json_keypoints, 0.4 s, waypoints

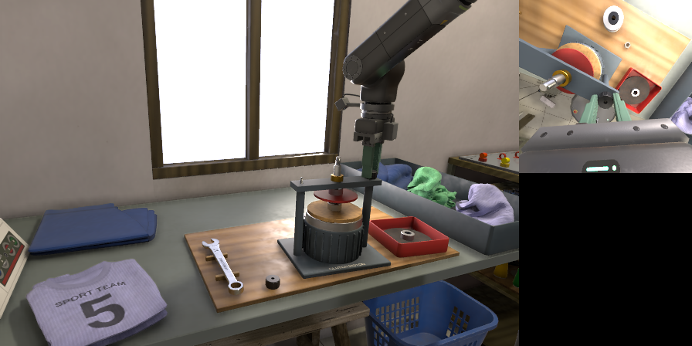R 550 28 209, 0 0 -100, 38 -92 0, 28. Base. Camera -19 618 423, 85 -45 -28, -47 -88 2
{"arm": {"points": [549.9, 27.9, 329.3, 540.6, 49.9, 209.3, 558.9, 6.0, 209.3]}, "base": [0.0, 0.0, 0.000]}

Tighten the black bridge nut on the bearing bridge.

{"arm": {"points": [549.6, 27.3, 329.3, 538.0, 56.0, 209.3, 560.5, -1.3, 209.3]}, "base": [-0.3, -0.4, 0.000]}
